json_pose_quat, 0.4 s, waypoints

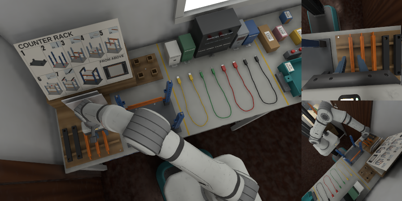R 451 398 886, -24 1 -97, 6 100 0, 34. Camera 206 235 1894, 30 -10 -95, -35 -94 -1
{"arm": {"position": [0.451, 0.398, 0.886], "rotation": [0.122, -0.030, -0.992, -0.004], "gripper": 0.034}}

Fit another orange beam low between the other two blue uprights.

{"arm": {"position": [0.451, 0.398, 0.836]}}
